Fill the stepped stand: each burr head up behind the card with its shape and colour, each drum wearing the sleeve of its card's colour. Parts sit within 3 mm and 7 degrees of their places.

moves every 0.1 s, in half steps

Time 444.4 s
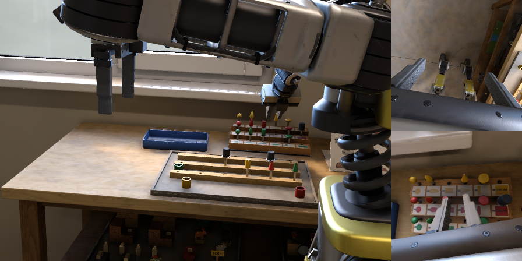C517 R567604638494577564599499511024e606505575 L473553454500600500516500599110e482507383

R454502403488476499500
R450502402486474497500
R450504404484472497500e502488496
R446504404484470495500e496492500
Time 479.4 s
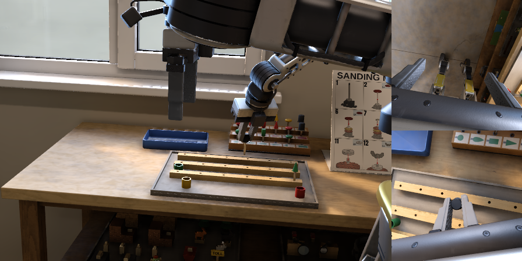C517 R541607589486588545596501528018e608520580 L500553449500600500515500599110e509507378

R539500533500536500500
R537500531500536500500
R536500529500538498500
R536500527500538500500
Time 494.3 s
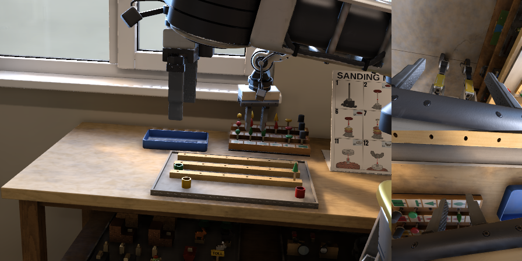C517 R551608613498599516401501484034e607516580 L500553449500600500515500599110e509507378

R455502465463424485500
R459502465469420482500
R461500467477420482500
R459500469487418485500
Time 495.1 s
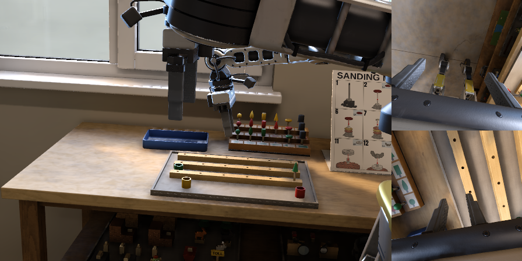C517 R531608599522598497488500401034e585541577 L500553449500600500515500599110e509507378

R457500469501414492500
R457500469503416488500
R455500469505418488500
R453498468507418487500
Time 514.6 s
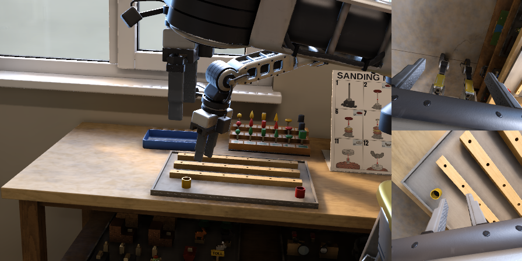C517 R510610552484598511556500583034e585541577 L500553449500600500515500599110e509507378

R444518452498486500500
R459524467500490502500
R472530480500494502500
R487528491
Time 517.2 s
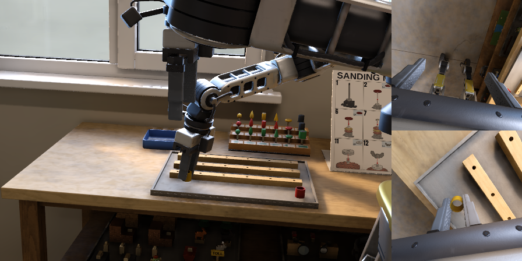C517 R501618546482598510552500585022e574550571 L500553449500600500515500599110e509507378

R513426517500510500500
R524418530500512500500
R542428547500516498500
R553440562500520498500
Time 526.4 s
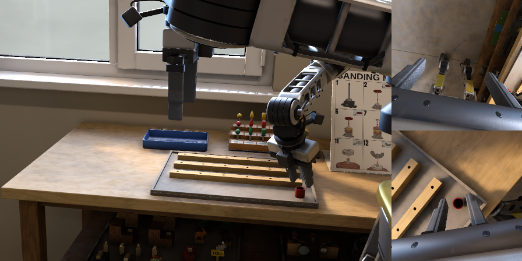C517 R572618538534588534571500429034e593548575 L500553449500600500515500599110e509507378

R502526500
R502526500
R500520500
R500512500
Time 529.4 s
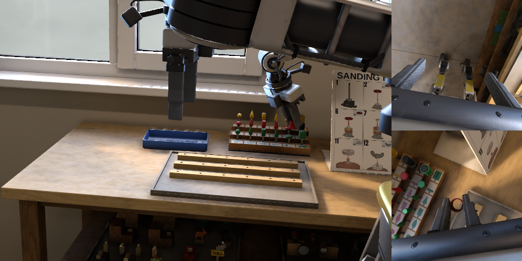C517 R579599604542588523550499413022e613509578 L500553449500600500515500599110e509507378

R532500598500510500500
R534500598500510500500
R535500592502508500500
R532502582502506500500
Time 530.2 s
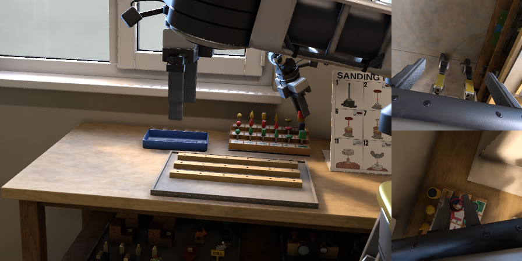C517 R592601638544588519540500408022e609517580 L500553449500600500515500599110e509507378

R507516517
R502512506
R502506500500500500500
hold
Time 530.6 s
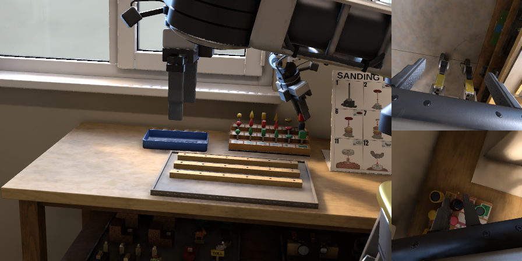C517 R593603640544588519540500408022e607520580 L500553449500600500515500599110e509507378

hold
hold
R498502500
R498506498
R498508498
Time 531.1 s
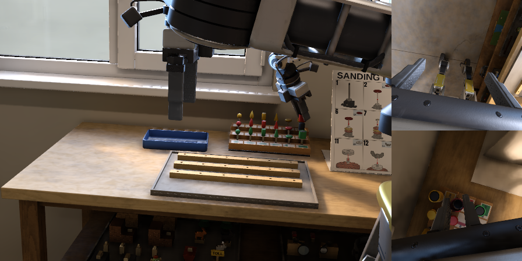C517 R593604640544588519540500408022e607520580 L500553449500600500515500599110e509507378

R500510500
R500512500
R500512500
R500510500
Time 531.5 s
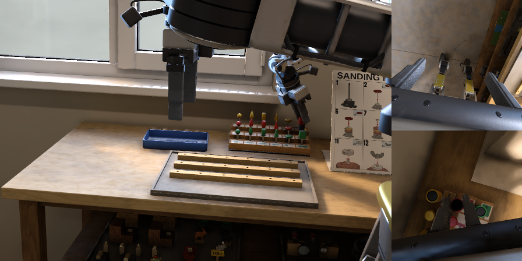C517 R593606640544588519540500408022e607521580 L500553449500600500515500599110e509507378

R500510500
R500512500
R500512500
R500512500
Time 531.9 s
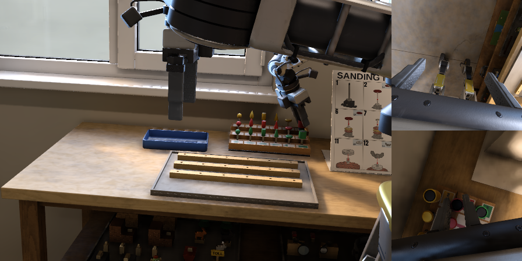C517 R593609640544588519540500408022e606523580 L500553449500600500515500599110e509507378

R500512500
R500510500
R500506500
hold
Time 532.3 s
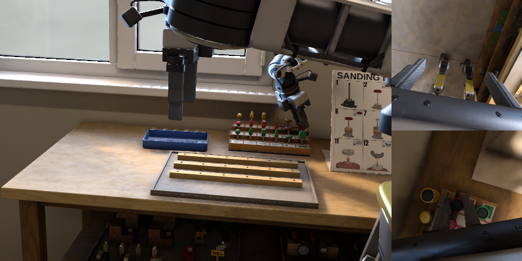C517 R593611640544588519540500408022e605524580 L500553449500600500515500599110e509507378

hold
R500500500500500500510
R500500500500500500507
hold
hold
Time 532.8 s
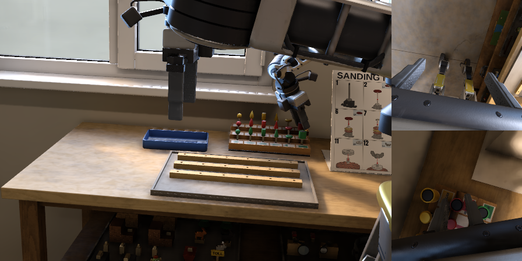C517 R593611640544588519540500408029e605524580 L500553449500600500515500599110e509507378

R500498500
R500490500
R500480500
R498464500500498502500
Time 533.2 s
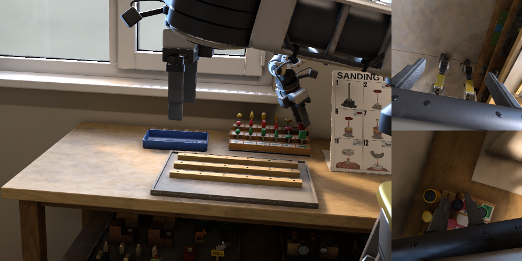C517 R593608640544588519540500409029e606523580 L500553449500600500515500599110e509507378

R496448500498492504540
R492432499496484506540
R486426495493476511540
R477428494493472513540e537454489
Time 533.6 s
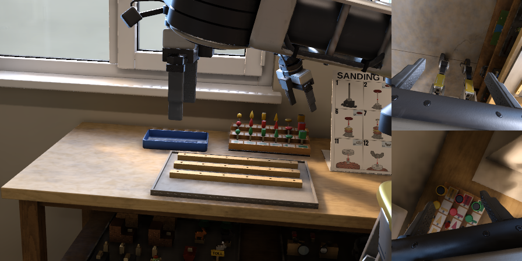C517 R590593640536591522553500415097e612512579 L500553449500600500515500599110e509507378

R469438490491470513500e535466487
R463450483491470511500
R458460475491470511500
R455472465491472511500
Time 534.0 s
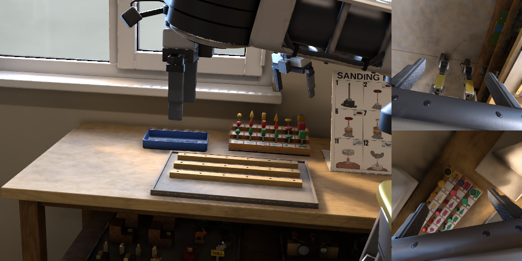C517 R582582635522595523571500430109e618505576 L500553449500600500515500599110e509507378

R459484457489474509500
R468496448489474507500
R477500442490476507500
R489502441492480507500
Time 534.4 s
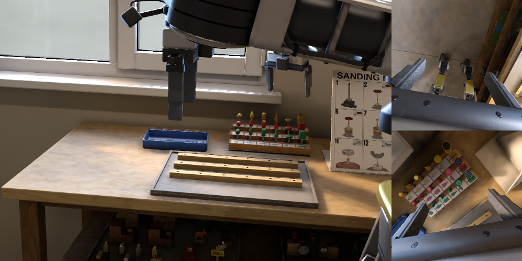C517 R575581623513597519583500444109e622501574 L500553449500600500515500599110e509507378

R500500444492486505500
R505500456496492502500
R505500465498496502500
R506500477
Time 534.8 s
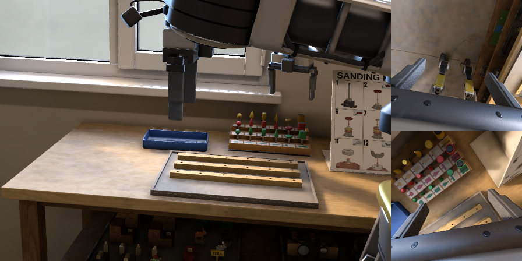C517 R576581614510598517586500449109e626496571 L500553449500600500515500599110e509507378

R505500488
hold
hold
R500500500
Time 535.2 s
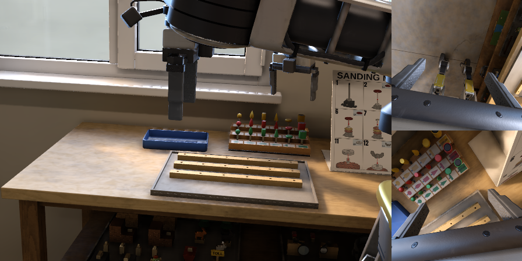C517 R577581613510598517586500449109e627496570 L500553449500600500515500599110e509507378

hold
hold
hold
hold
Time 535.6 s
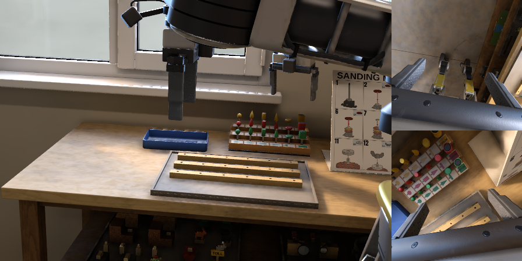C517 R577581613510598517586500449109e627496570 L500553449500600500515500599110e509507378

hold
hold
hold
hold
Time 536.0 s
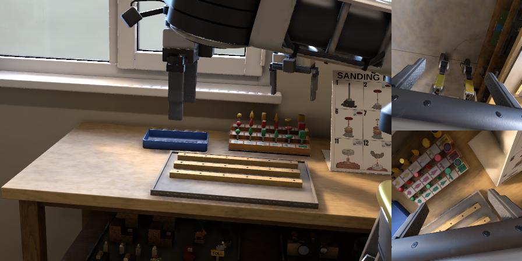C517 R577581613510598517586500449109e627496570 L500553449500600500515500599110e509507378

done
